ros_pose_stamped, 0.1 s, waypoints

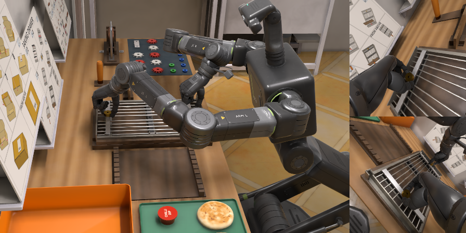R 369 2 885, -1 0 -100, 93 36 -1, 11, tips 14 29 124, 15 65 124, 7 45 63, -10 43 56, -22 42 51. L 670 5 885, 0 1 -100, -81 59 1, 13, tips 15 -27 124, 15 -67 125, 6 -43 74, -10 -41 66, -21 -39 60. Base. Camera 639 1454 1803, -12 -83 -54, -99 11 5
right_pose: {position: {x: 0.3692, y: 0.0017, z: 0.8854}, orientation: {x: -0.564, y: -0.826, z: 0.001, w: 0.005}}
right_gripper: {position: 0.0108}
right_thumb: {thumb_x: 0.0141, thumb_y: 0.0292, thumb_z: 0.1241}
right_index: {index_x: 0.0151, index_y: 0.0648, index_z: 0.1245}
right_middle: {middle_x: 0.0066, middle_y: 0.0452, middle_z: 0.0625}
right_ring: {ring_x: -0.0097, ring_y: 0.0431, ring_z: 0.0556}
right_little: {little_x: -0.0220, little_y: 0.0421, little_z: 0.0507}
left_pose: {position: {x: 0.6696, y: 0.0052, z: 0.8852}, orientation: {x: -0.454, y: 0.891, z: 0.004, w: 0.000}}
left_gripper: {position: 0.0128}
left_thumb: {thumb_x: 0.0154, thumb_y: -0.0274, thumb_z: 0.1244}
left_index: {index_x: 0.0152, index_y: -0.0670, index_z: 0.1253}
left_middle: {middle_x: 0.0062, middle_y: -0.0435, middle_z: 0.0741}
left_ring: {ring_x: -0.0097, ring_y: -0.0406, ring_z: 0.0658}
left_little: {little_x: -0.0212, little_y: -0.0392, little_z: 0.0595}
base: {forward: 0.0000, left: 0.0000, turn_left: 0.000}

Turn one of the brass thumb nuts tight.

right_pose: {position: {x: 0.3694, y: 0.0019, z: 0.8845}, orientation: {x: -0.775, y: -0.632, z: 0.001, w: 0.000}}
right_gripper: {position: 0.0000}
right_thumb: {thumb_x: 0.0151, thumb_y: 0.0407, thumb_z: 0.1211}
right_index: {index_x: 0.0169, index_y: 0.0529, index_z: 0.1208}
right_middle: {middle_x: 0.0066, middle_y: 0.0444, middle_z: 0.0631}
right_ring: {ring_x: -0.0098, ring_y: 0.0433, ring_z: 0.0554}
right_little: {little_x: -0.0209, little_y: 0.0404, little_z: 0.0523}
left_pose: {position: {x: 0.6695, y: 0.0048, z: 0.8854}, orientation: {x: -0.186, y: 0.983, z: -0.001, w: 0.001}}
left_gripper: {position: 0.0000}
left_thumb: {thumb_x: 0.0159, thumb_y: -0.0424, thumb_z: 0.1203}
left_index: {index_x: 0.0174, index_y: -0.0525, index_z: 0.1213}
left_middle: {middle_x: 0.0062, middle_y: -0.0435, middle_z: 0.0698}
left_ring: {ring_x: -0.0097, ring_y: -0.0406, ring_z: 0.0619}
left_little: {little_x: -0.0202, little_y: -0.0392, little_z: 0.0565}
base: {forward: 0.0008, left: 0.0002, turn_left: 0.000}
